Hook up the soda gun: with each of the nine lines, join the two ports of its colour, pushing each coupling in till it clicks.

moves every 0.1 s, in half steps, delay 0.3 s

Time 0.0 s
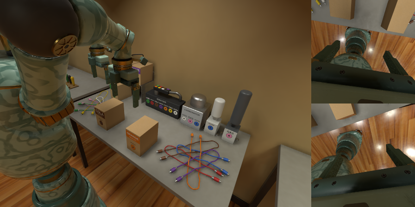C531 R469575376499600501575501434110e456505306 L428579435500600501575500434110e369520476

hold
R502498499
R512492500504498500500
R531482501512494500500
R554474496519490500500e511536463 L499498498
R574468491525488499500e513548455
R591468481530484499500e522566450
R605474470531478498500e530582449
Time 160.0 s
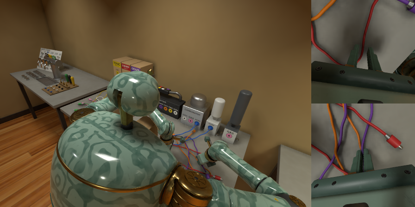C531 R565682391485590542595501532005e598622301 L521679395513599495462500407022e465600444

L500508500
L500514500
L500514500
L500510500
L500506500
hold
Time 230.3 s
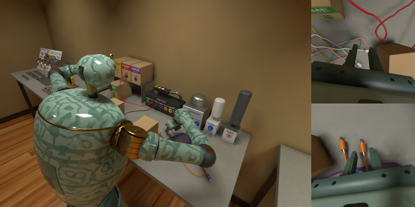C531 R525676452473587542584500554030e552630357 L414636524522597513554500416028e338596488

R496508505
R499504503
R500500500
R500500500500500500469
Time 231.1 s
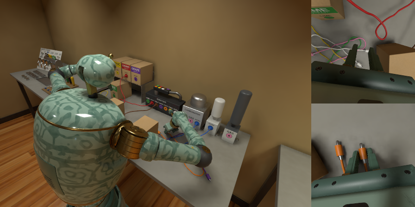C531 R523682455473587542584500554017e550634360 L414636524522597513554500416028e338596488

hold
R500500500500500500510
R500500500500500500506
hold
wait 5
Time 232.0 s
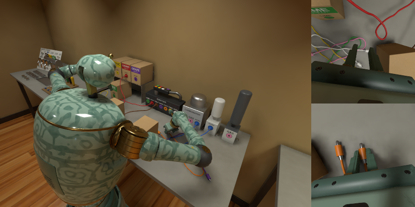C531 R523682455473587542584500554020e550634360 L414636524522597513554500416028e338596488

hold
hold
R499500498
R501500495
hold
hold
R501500497500500500477
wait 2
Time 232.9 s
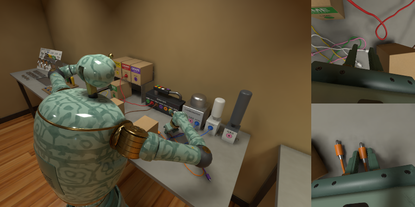C531 R523682454473586542584500554022e551634359 L414636524522597513554500416028e338596488

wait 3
R502492499
R502480496
R504460491499500498500
R508444486497500495500
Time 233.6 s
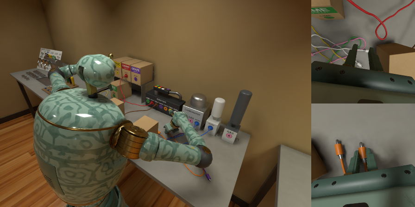C531 R523682454473586542584500554016e551634359 L414636524522597513554500416028e338596488

R511434487491504493500
R508432490486512492500
R500442507479524489500
R489458528477536488500
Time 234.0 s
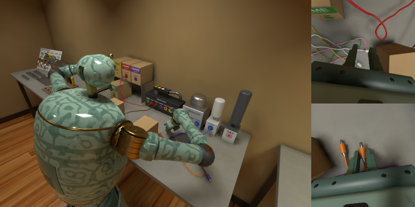C531 R525674452475587541584499554016e552629358 L414636524522597513554500416028e338596488

R478476550472548489500e482446606
R470488564472556491500e466444623
R465494570480558493500
R461496572492560498500
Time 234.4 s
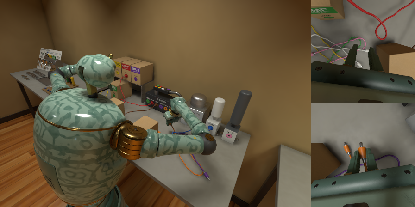C531 R525662454487594532592500539016e553619368 L414635524521597513554500416028e338596488

R463494575511560498500
R466494576527556495500
R468494575536554490500
R471494577540552485500
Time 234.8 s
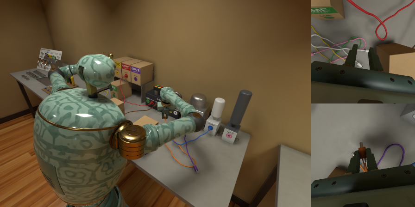C531 R517661469501598518600500496016e545609392 L414636524521597513554500416028e338596488

R480502572536544486500
R490512562530534487500
R505524551520522491500
R514534543510512494500
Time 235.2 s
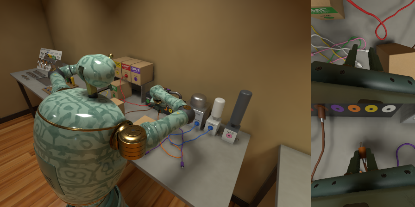C531 R511660486519592535590498456016e536608403 L414636524521597513554500416028e338596488

R518538534
R520536525
R515528517503500501500
R508516509
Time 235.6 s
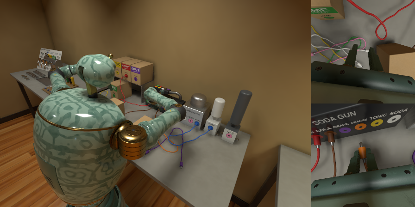C531 R511665498533584543580499440016e528612411 L414636524521597513554500416028e338596488

R504508502
hold
hold
hold
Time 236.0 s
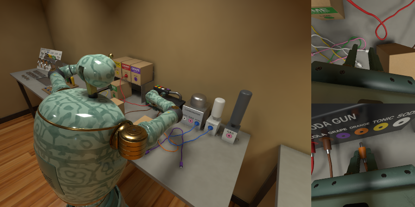C531 R514671502534583544579500439016e525616412 L414636524522597513554500416028e338596488

R509498504
R518498508498502501500
R518498510
R512498512
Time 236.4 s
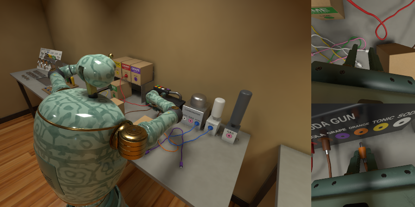C531 R514671502533583544580500439016e525616412 L414636524522597513554500416028e338596488

R510498513
R509498511
R509498511
R509498511
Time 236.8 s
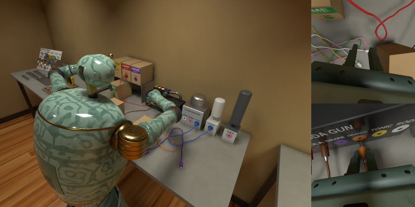C531 R518671505533584543579500439016e524616413 L414636524522597513554500416028e338596488

hold
hold
L500500500
hold
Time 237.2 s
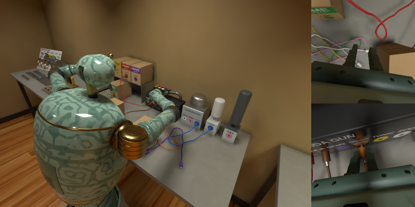C531 R520671507533584543579500439016e522617414 L414636524522597513554500416028e338596488

R504498502
R508498509
R512498516
R513498518
R517498520
hold
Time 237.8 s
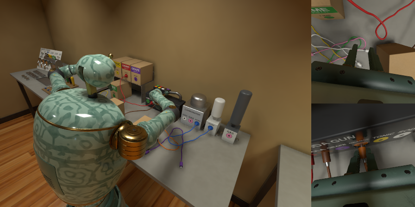C531 R520671508533584542579500439016e521617415 L414635524522597513554500416028e338596488

hold
hold
hold
R505500504
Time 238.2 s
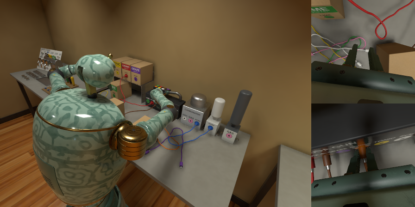C531 R521671509533585541579500439016e519617416 L414635524522597514554500416028e338596488

R499500498
R498500497
hold
hold
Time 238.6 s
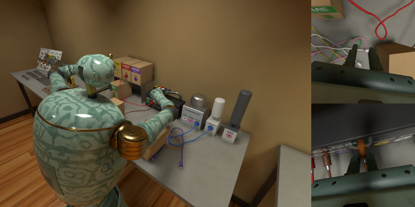C531 R521671509533585542579500439016e520617416 L414635524522597514554500416028e338596488

hold
hold
hold
hold
